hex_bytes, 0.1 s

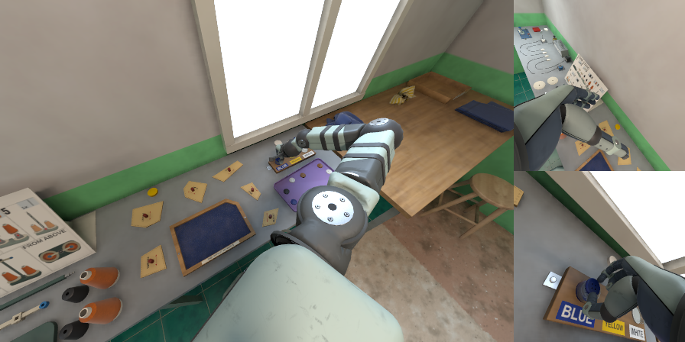R 112 665 558, 0 100 -1, -18 1 98, 13, tips 14 21 91, 15 55 92, 5 37 57, -8 35 51. L -398 81 97, 7 56 82, 89 -40 20, 81, tips 13 10 103, 18 -89 104, 3 -89 105, -11 -90 102. Base. Head -50 54. Camera 707, 0 81 59, 100 0 0

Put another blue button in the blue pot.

7E380C802800800800E3C800800800800800800800800800800800800800800800800800800000800800800800800800800800800800800800800800800800800
